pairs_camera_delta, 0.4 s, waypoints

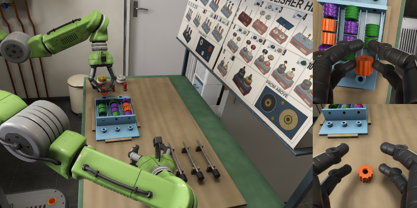R -29 149 676, -26 -16 95, 97 -6 25, 44, tips 18 -30 147, 18 30 146, -18 30 147, -18 -30 146. L -211 -61 895, 6 98 21, -94 12 -32, 5, tips 18 11 144, 18 -10 144, -18 -21 147, -18 20 147. Base. Camera 582, 9 -83 -54

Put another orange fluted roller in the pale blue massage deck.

R: position x=+1 y=+0 z=+0 rotation rx=-0.1 ry=+0.0 rz=+0.0 grip=-1 thumb thumb_x=+0 thumb_y=+0 thumb_z=+0 index index_x=+0 index_y=+0 index_z=+0 middle middle_x=+0 middle_y=+0 middle_z=+0 ring ring_x=+0 ring_y=+0 ring_z=+0 | L: position x=-12 y=+22 z=+6 rotation rx=+0.0 ry=+3.9 rz=+3.9 grip=-1 thumb thumb_x=+0 thumb_y=+0 thumb_z=+0 index index_x=+0 index_y=+0 index_z=+0 middle middle_x=+0 middle_y=+11 middle_z=-4 ring ring_x=+0 ring_y=-11 ring_z=-4 | base forward=+0 left=+0 turn_left=+0.0
